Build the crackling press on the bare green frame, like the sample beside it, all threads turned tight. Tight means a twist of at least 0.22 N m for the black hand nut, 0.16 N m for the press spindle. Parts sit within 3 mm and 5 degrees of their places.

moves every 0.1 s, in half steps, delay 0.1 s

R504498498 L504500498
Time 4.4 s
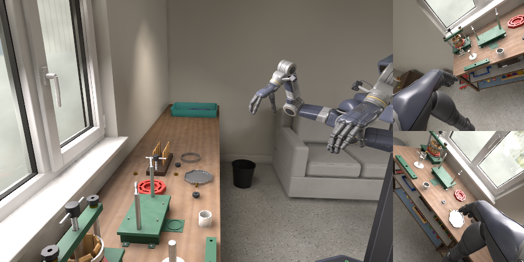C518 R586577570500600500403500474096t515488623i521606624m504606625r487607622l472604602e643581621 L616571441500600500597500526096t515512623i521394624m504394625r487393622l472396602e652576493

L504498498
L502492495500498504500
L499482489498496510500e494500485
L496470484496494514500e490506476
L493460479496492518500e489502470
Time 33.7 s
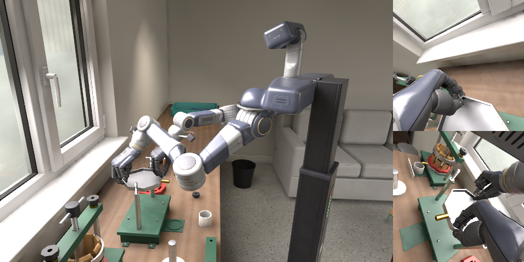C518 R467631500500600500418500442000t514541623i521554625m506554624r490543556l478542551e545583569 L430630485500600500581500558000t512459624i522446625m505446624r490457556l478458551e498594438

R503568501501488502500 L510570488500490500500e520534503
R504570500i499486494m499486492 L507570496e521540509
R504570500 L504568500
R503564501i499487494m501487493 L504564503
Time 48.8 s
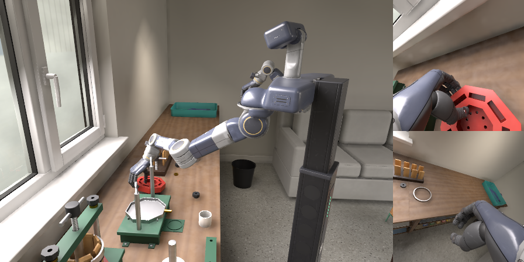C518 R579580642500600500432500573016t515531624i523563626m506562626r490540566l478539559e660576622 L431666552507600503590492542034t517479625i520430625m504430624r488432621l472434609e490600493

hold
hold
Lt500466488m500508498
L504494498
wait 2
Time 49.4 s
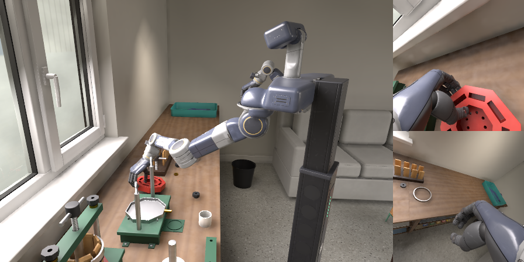C518 R579580642500600500432500573016t515531624i523563626m506562626r490540566l478539559e660576622 L432666552507600503590492542034t516479625i520430625m504430625r488432621l472434609e490600493

hold
L499470494t499467488m501508498
L493448486
L475440461
L460446437e481478456
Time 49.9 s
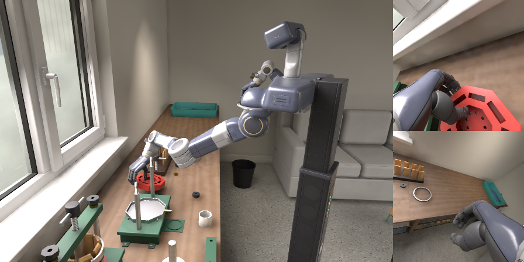C518 R579580643500600500432500573016t515531624i523563626m506562626r490540566l478539559e660576622 L431662551507600503590492542034t516479625i520430625m504430625r488431621l472434609e489599491

L452454417504496495500e483478446
L452462410505492493500e490484447
L459468404508488489500e494488449
L466472401510484488500e496488450
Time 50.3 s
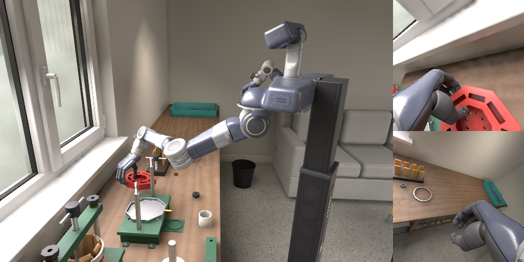C518 R579580642500600500432500573016t515531624i523563626m506562626r490540566l478539559e660576622 L420653535509600505589490545034t515479625i520430625m504430625r488431622l472434609e486596479

L475474396511484487500e501490445
L487476394510484485500e507496444
L503478394508486489500e514502436
L518482398507490492500e523508427
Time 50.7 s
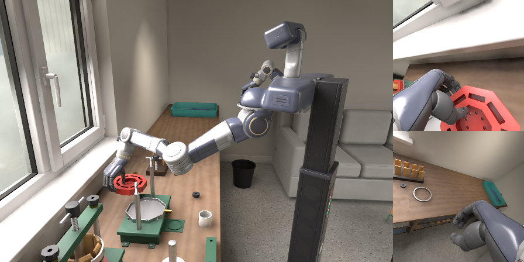C518 R579580642500600500432500573016t515531624i523563626m506562626r490540566l478539559e660576622 L414648510517598514581478555034t515479625i520430625m504430625r488431622l472434609e487595462

L539486403e536518422
L554488410e548524420
L572494426e557530427
L582498441e561532436
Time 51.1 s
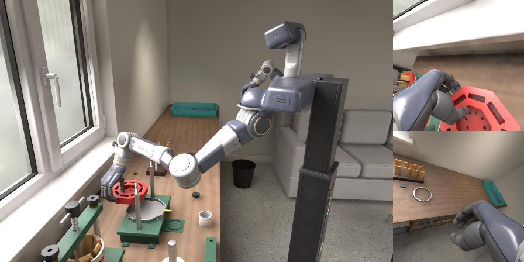C518 R579580642500600500432500573016t515531624i523563626m506562626r490540566l478539559e660576622 L421646491518597516579476557034t515479624i520430625m504430625r488431622l472434609e494599448

L577498462e557530454
L566502479e546524471
L541514492e528516485
L517520498e512510498
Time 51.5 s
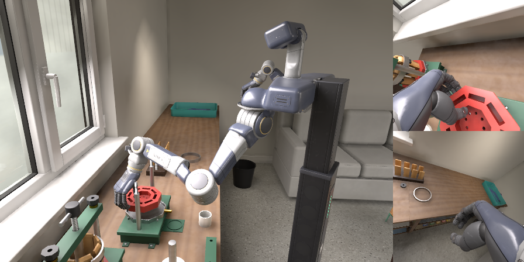C518 R579580642500600500432500573016t515531624i523563626m506562626r490540566l478539559e659576622 L437647482517597516579476557034t515479624i520430625m504430625r488430622l472434609e508607437

L504510500e503504501
L502500499e498500501
Le496498500
L503492501503500496500
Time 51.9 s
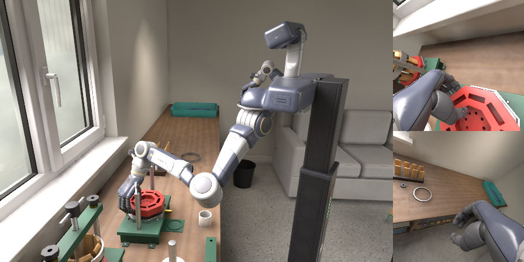C518 R579580642500600500432500573016t515531624i523563626m506562626r490540566l478539559e659576622 L439651481518597516579476557034t514479624i520430625m504430625r488430622l472434609e510609437

L503492501
hold
hold
L503500501500494496500
